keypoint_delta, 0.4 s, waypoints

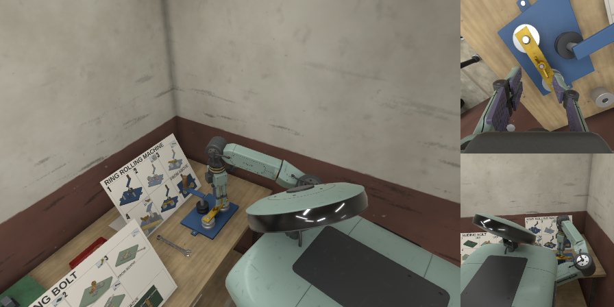R -49 860 926, 0 100 0, -45 0 89, 50. Base. Camera 1843, 0 57 82, 100 0 0

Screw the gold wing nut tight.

R562459463501501500501501500 B500500500
